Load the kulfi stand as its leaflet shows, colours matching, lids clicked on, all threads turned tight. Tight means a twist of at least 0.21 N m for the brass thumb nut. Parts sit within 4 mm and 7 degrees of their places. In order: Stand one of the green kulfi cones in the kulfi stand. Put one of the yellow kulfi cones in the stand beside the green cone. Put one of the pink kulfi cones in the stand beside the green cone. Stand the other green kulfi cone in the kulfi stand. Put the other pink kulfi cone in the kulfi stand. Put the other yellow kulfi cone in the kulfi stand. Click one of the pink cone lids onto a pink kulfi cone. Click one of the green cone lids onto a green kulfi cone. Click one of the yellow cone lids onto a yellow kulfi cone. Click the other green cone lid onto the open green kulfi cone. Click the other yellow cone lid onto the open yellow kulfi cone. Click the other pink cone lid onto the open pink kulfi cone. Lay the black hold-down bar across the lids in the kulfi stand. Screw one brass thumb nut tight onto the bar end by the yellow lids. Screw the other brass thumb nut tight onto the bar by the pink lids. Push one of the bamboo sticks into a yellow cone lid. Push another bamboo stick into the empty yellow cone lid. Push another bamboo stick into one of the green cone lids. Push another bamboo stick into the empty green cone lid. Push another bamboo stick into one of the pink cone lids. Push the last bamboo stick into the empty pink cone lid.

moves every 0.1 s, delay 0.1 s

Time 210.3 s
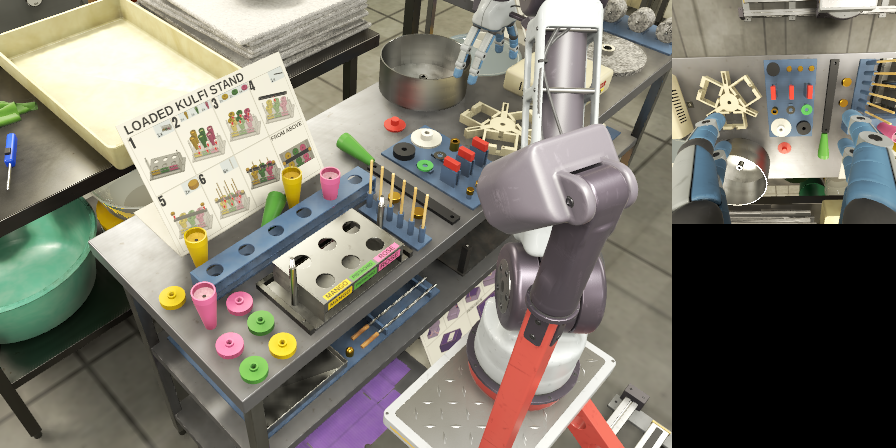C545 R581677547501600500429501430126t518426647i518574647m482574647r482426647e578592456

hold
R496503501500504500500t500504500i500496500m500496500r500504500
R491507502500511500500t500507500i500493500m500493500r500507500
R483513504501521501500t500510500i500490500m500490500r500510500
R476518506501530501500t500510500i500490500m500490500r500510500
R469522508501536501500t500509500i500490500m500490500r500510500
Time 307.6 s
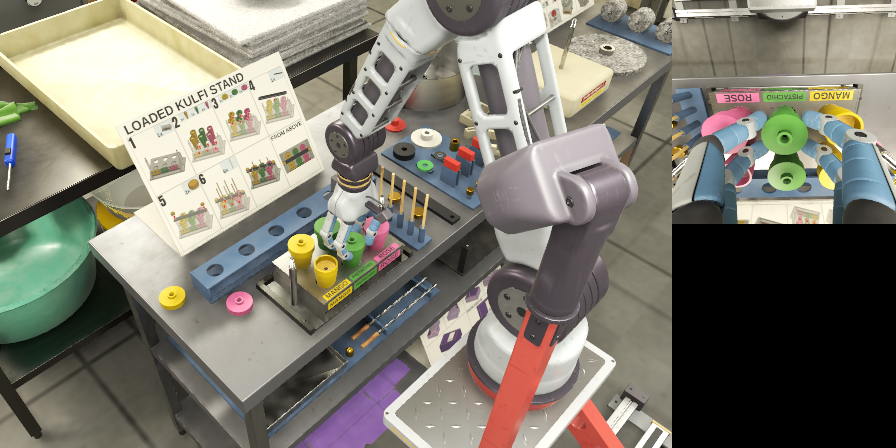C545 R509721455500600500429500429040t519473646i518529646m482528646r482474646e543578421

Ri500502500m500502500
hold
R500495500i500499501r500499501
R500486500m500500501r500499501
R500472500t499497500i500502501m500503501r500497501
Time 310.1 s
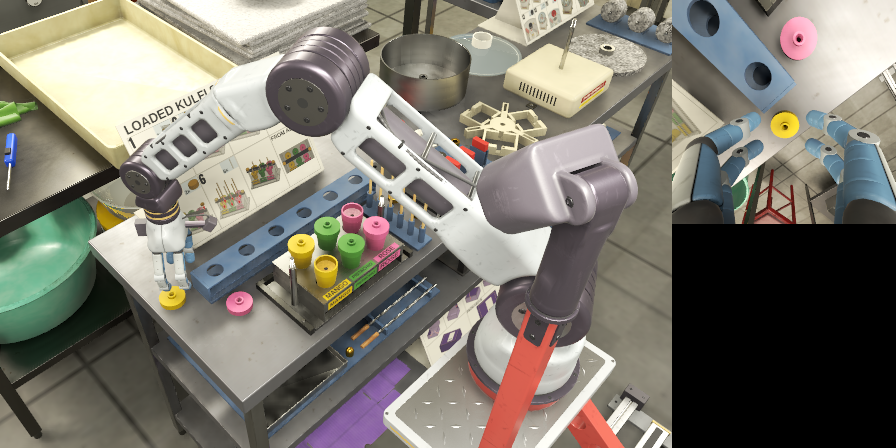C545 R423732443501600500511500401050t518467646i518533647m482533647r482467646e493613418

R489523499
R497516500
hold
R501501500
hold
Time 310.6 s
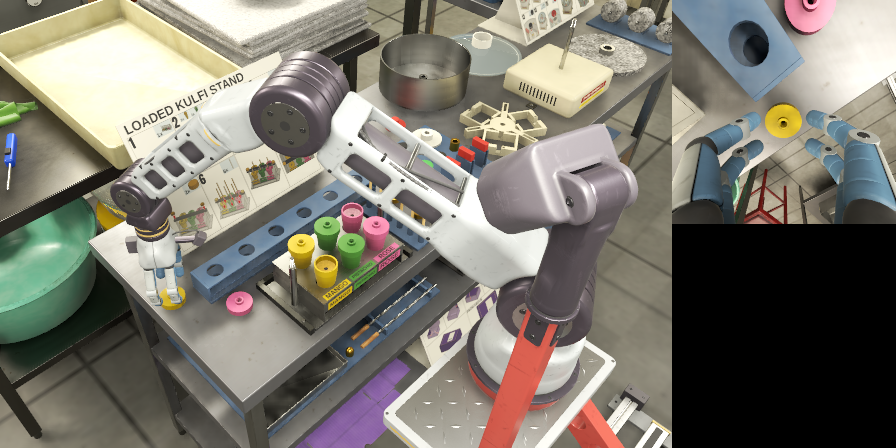C545 R420739442500600500513500401050t518467646i518533647m482533647r482467646e490618418

hold
R500508501
R500516501
R500520501
R500517500t500501500i500498500m500498500r500501500
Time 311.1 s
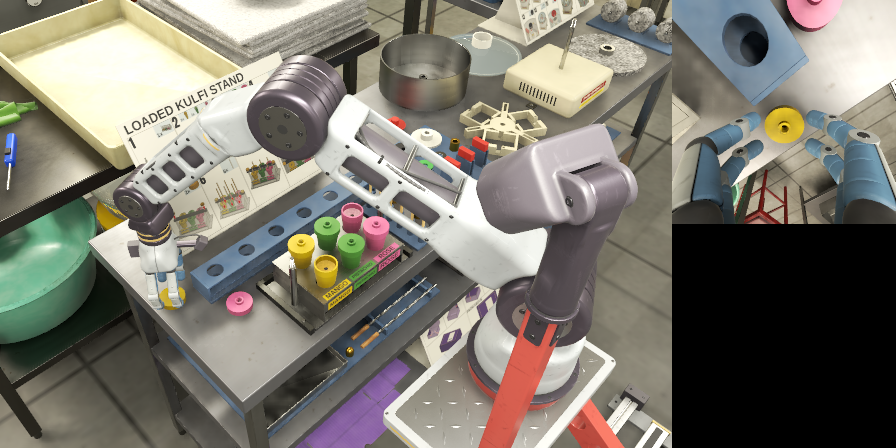C545 R420744443500600500513500401050t518467646i518533647m482533647r482467646e488622419

R500513500t500505500i500495500m500495500r500505500
R500507500i500495500m500495500
Rt500505500i500495500m500494500r500505500
Rt500505500i500495500m500494500r500505500
Rt500505500i500495500m500494500
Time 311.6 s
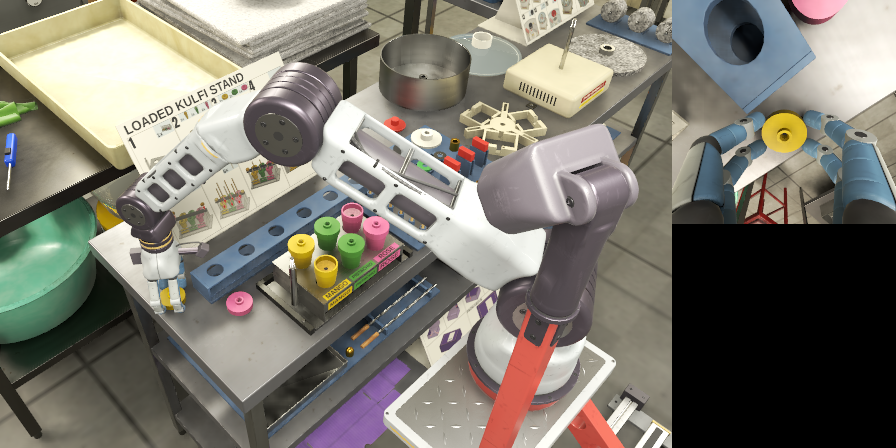C545 R420747443500600500513500401040t518473646i518529647m482528647r482472646e487623420

Rt500499500i500495500m500499500r500505500
Rt500499500i500499500r500505500
Rt500504499i500494498m500494498r500504499
R501501500t500511497i500486496m500485496r500513496
R501493500t500516495i500478493m500477492r500520493
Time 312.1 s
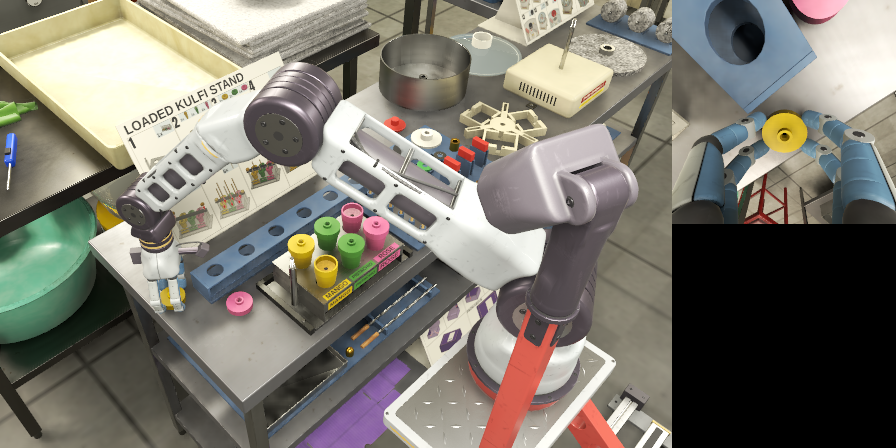C545 R420747443500600500513500401036t518475646i518527646m482526646r482475646e487623420

R501481500t500516495i500478493m500477492r500522492
R500464500
R500452500m500480493
R504445499r500520493
R511445499500501499500
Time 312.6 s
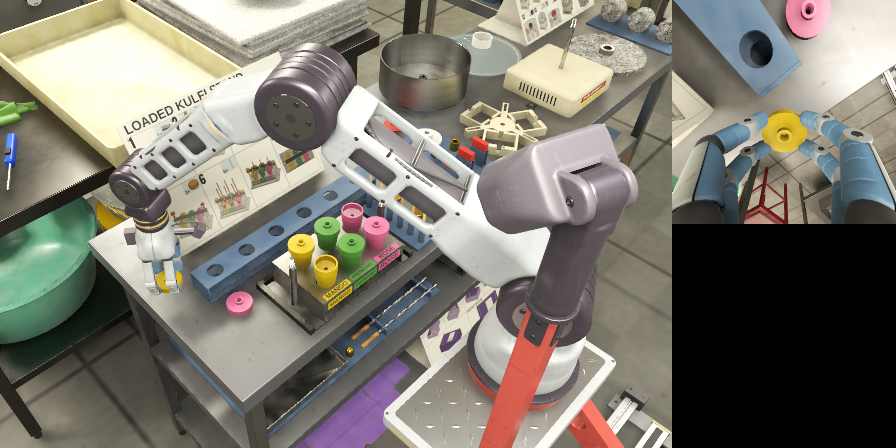C545 R420728443499600500513500401033t519476646i518525646m482524646r482477646e494612417

R524452500500506499500
R537462500500512500500
R547476499500516500500
R552487498499518499500
R554494499499520499500
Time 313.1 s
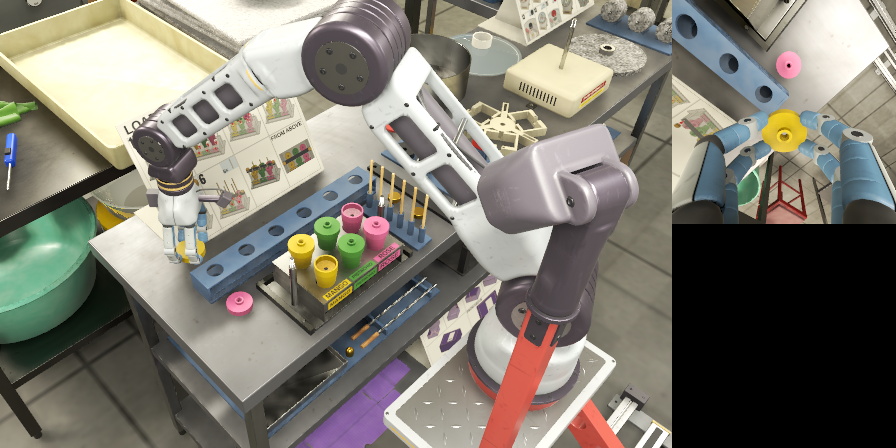C545 R440712443500600500492500400033t519476646i518525646m482524646r482477646e511593414

R555494499500520499500
R555495499500520499500
R555495499500520499500
R556495499500520499500
R555495499500519499500
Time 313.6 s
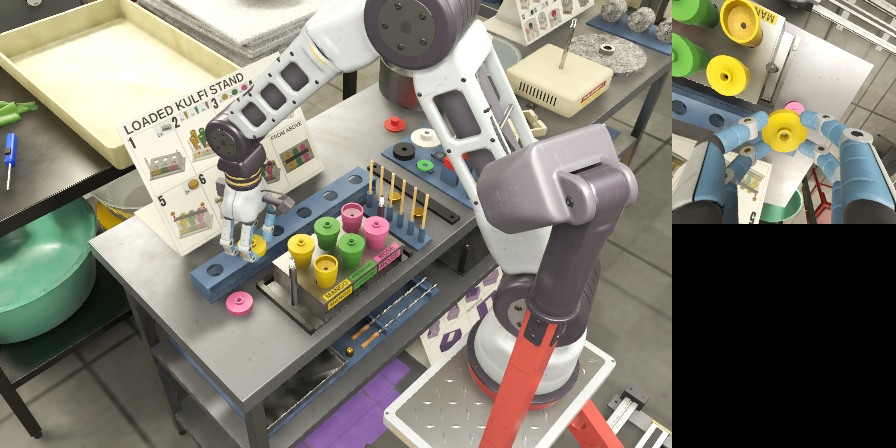C545 R469709442500600500457500410033t519476646i518525646m482524646r482477646e529581412

R555496499500519500500
R553496499500519500500
R546497499500517499500
R536499500500513499500
R522505500500508499500
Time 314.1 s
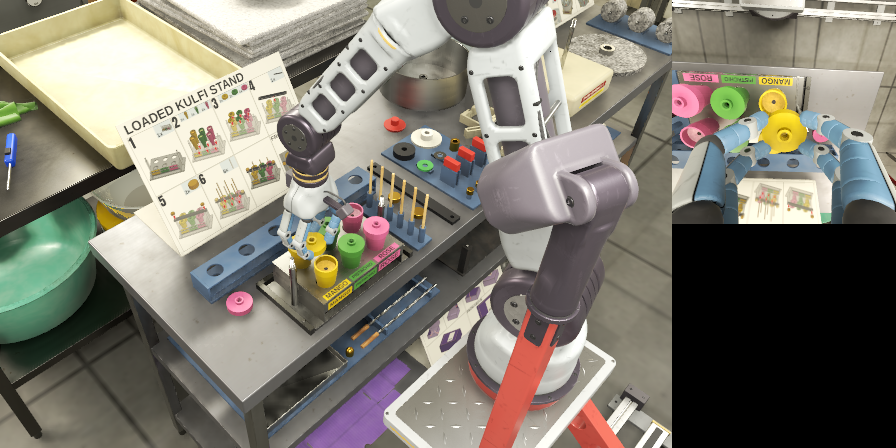C545 R494707442499600500431500427033t519476646i518525646m482524646r482477646e545573408

R510511500
R502510500
hold
hold
hold
R500509500
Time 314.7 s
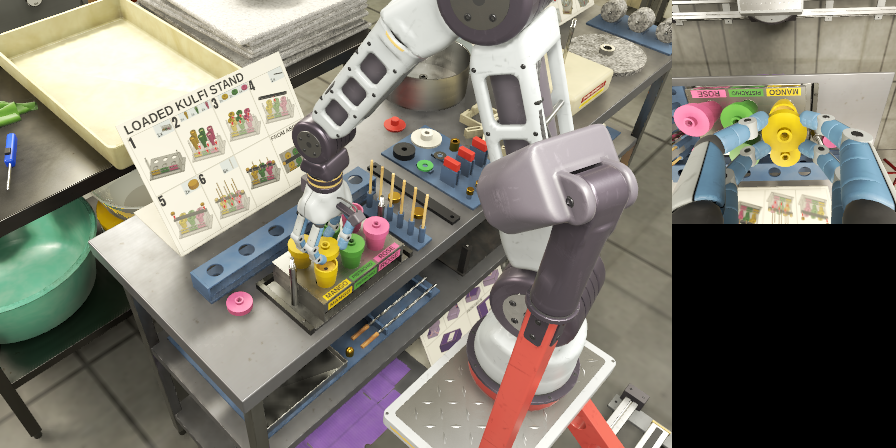C545 R497710442500600500429500429033t519476646i518525646m482524646r482477646e544574409

R501518500
R501520500
R501516500
R500512500i501479493m501480493r501519494
R500509500
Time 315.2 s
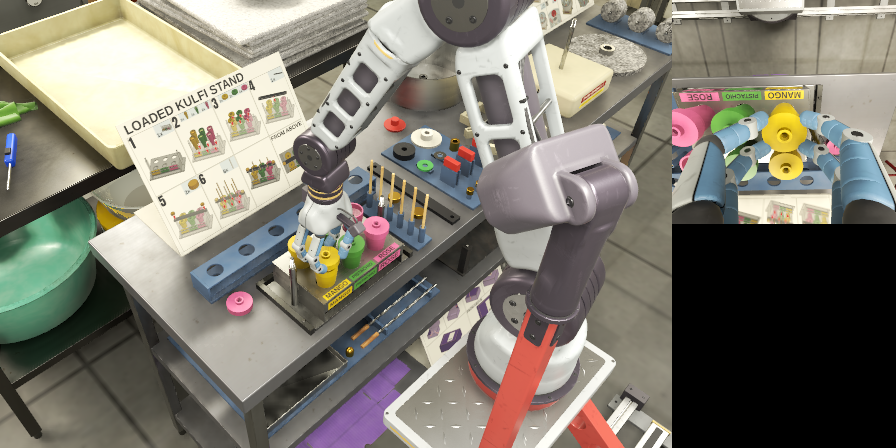C545 R497718442500600500429500429033t519476646i518525646m482524646r482477646e539577414

R500507500
R500509500
R500513500
R500515500
R501515499
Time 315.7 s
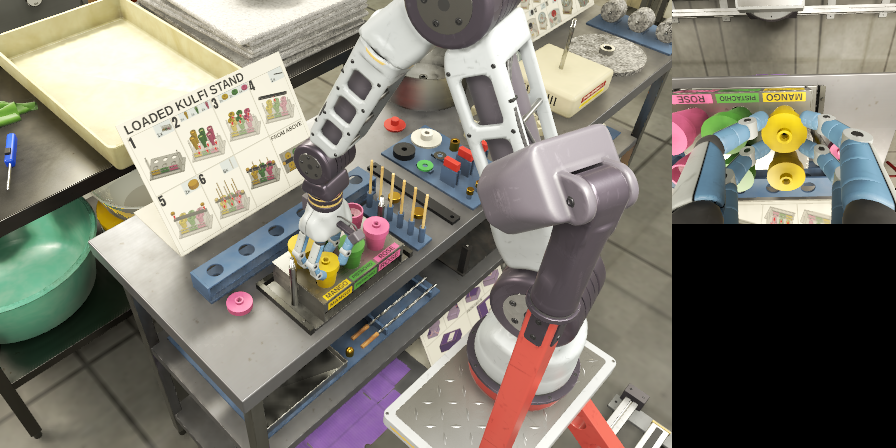C545 R497722442500600500429500429033t519476646i518526646m482524646r482476646e536579416

R501511499t499511497i500484496m500484496r500515496
R501504499t500504499i500494499m500495499r500505499
R501497499t500499500i500500501m500500501r500500501
R501496499m500501500r500500501
Rt500499500i500500499r500500501
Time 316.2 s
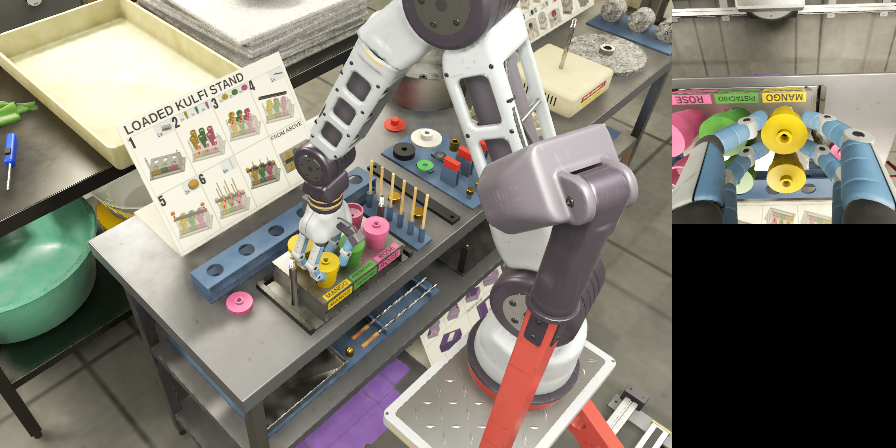C545 R497722442500600500429500429037t520474646i518527647m482526646r482475646e537578415

R500498500i500500499m500500499r500499500
Rt499497499i500502499m500502499r500498499
Rt499496500i500503500m500504500r500497500
Rr500497500
Ri500501500
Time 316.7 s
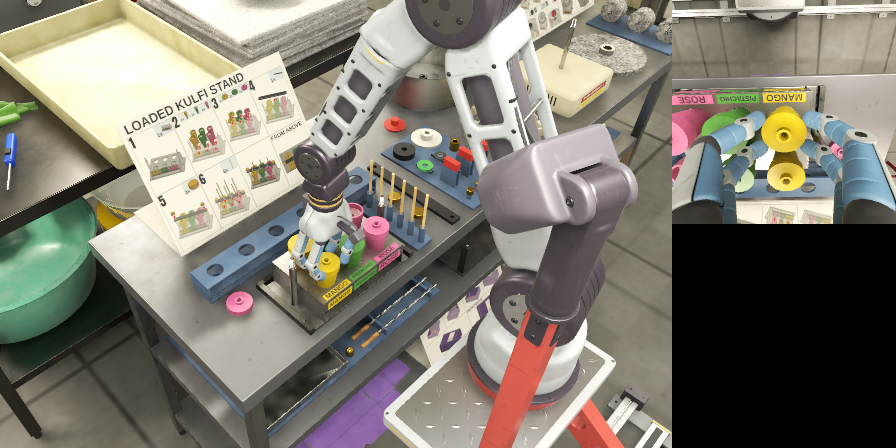C545 R497721442500600500429500429043t519471646i518529646m482528646r482472646e537578415

hold
Rr500499500
R500495500i500501500r500499500
R500485500
R497472500t500498500i500502500m500502500r500498500
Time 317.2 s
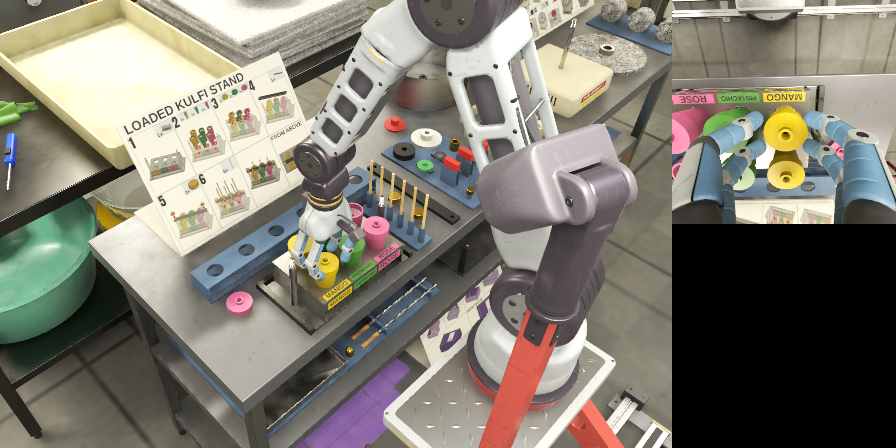C545 R497718442500600500429500429045t519470646i518530646m482530646r482470646e539577413

R492460499
R481460499
R468472498
R455491498
R448507497
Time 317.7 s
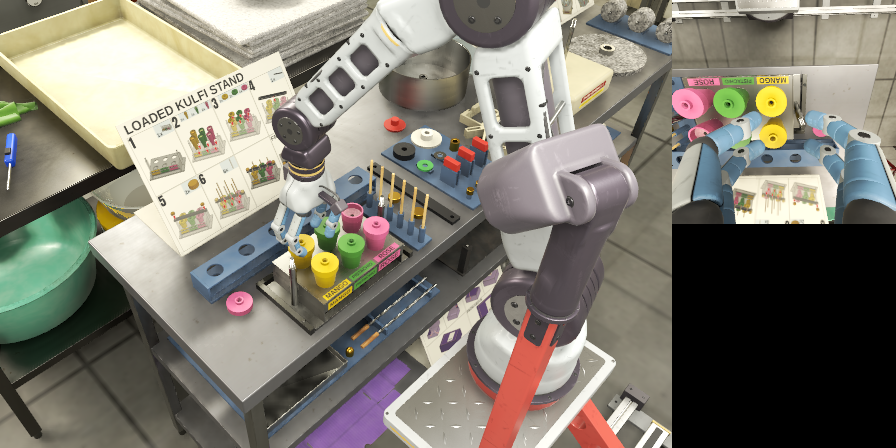C545 R485703441500600501429501429048t519468646i518532646m482532646r482469646e542574408

R446521497
R449529497
R455537497
R461544498
R470549498
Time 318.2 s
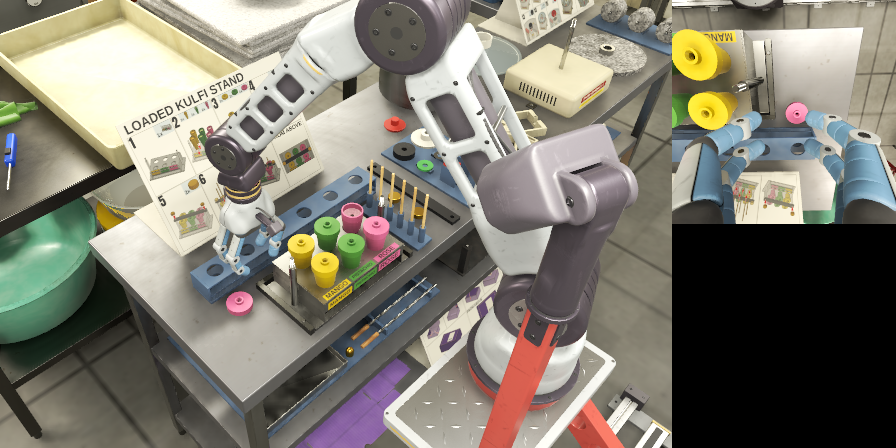C545 R461717440501600500429501429048t519468646i518532646m482532646r482469646e523584412

R481551499
R490545499
R495533500
R499519500
R500508501
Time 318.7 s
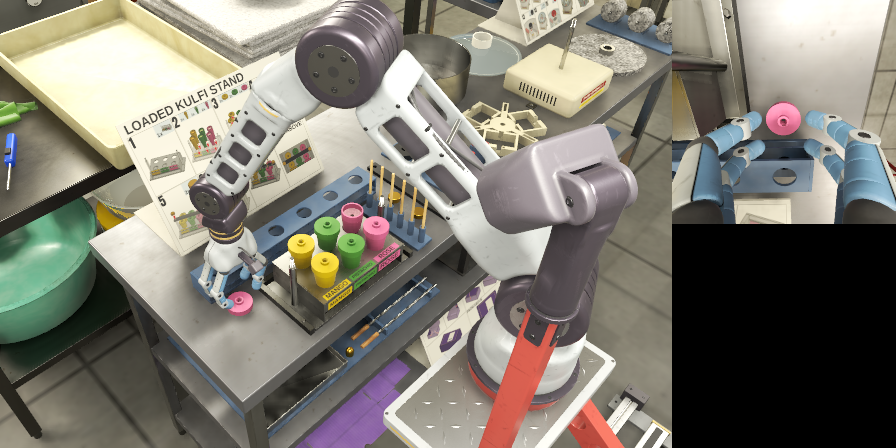C545 R454739439500600500429500429048t519468646i518532646m482532646r482469646e505600418

hold
hold
hold
R501508500
R501516500
R501520500
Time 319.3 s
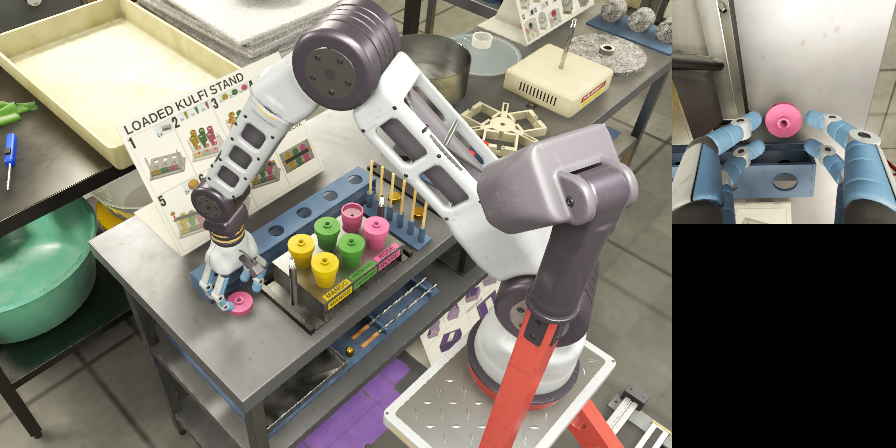C545 R454741439500600500429500429048t519468646i518532646m482532646r482469646e503602419

R501518499t500501500i500499500m500499500r500501500
R500512500t500505500i500496500m500496500r500504500
R500507500
Rt500505500i500496500m500496500r500504500
Rt500504501i500496501m500496501r500504501
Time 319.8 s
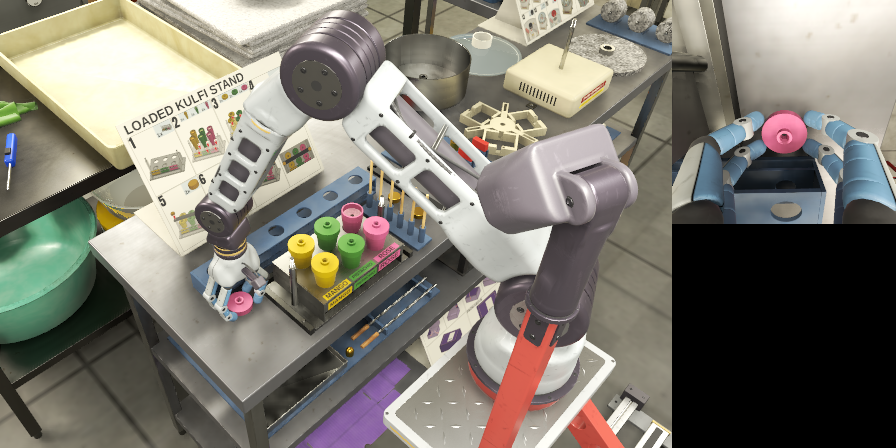C545 R454747439500600500429500429040t519472646i518529646m482529646r482471646e500605420

Rt500504501i500496501
Rt500505500i500496500m500496500r500504500
Rt500500499i500499500m500499500r500505500
Rt500503499i500498499m500498499r500502499
R500501500t500509497i500489497m500489497r500510497
R500493500t500515495i500481494m500481494r500518494
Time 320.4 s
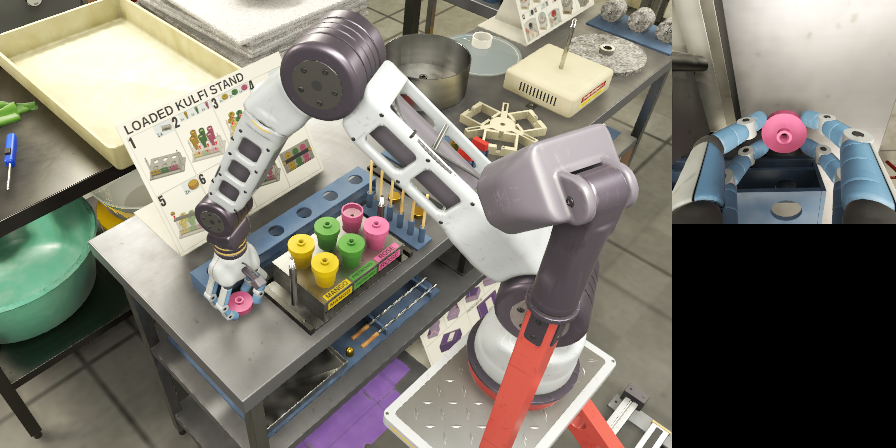C545 R454747439500600500429500429035t519475647i518526646m482526646r482474646e500605420

R500481500t500517494i500476492m500477492r500522492
R500463500r500521493
R501452501
R509447506t499515495m500479493
R518450512
